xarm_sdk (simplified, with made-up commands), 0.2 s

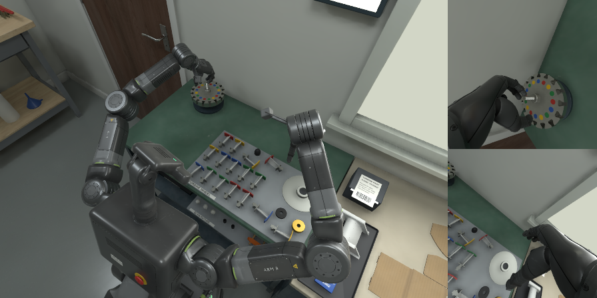R 501 -288 307, 0 0 -100, 100 0 0, 96, tips 15 -12 123, 21 106 124, 4 106 125, -13 107 122, -28 104 102. L 741 246 165, 10 33 -94, -88 48 7, 43, tips 15 -18 124, 24 -75 125, 6 -75 125, -10 -40 66, -22 -39 60. Base. Camera -22 -356 943, 50 32 -80, 53 -85 -1
right.set_servo_cartesian([501.4, -287.6, 307.4, -179.8, -0.1, 90.0])
right.set_gripper_position(850)
right.move_thumb(14.9, -12.0, 123.1)
right.move_index(21.1, 105.6, 124.2)
right.move_middle(3.9, 106.3, 125.3)
right.move_ring(-12.6, 106.7, 121.6)
right.move_little(-28.2, 104.3, 102.2)
left.set_servo_cartesian([740.5, 246.0, 165.3, 175.5, 19.4, -120.0])
left.set_gripper_position(377)
left.move_thumb(14.9, -17.7, 124.1)
left.move_index(24.0, -75.2, 125.3)
left.move_middle(5.9, -75.4, 125.3)
left.move_ring(-9.9, -40.5, 65.9)
left.move_little(-21.7, -39.0, 59.7)
base.move(0.0, 0.0, 0.0)

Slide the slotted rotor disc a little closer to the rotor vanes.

right.set_servo_cartesian([501.1, -287.3, 307.8, -179.8, -0.1, 90.0])
left.set_servo_cartesian([713.5, 247.7, 162.2, 166.9, 29.6, -140.2])
left.set_gripper_position(380)
left.move_thumb(14.7, -17.8, 124.1)
left.move_index(24.2, -75.4, 125.5)
left.move_middle(5.8, -75.6, 125.2)
left.move_ring(-9.9, -40.5, 66.0)
left.move_little(-21.5, -39.0, 59.8)
base.move(0.2, 0.0, 0.0)
